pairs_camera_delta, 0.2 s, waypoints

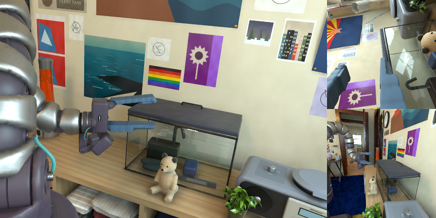R -38 45 828, 97 3 23, -10 95 31, 70. Camera 557, 10 -94 -31

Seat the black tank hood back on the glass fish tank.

done
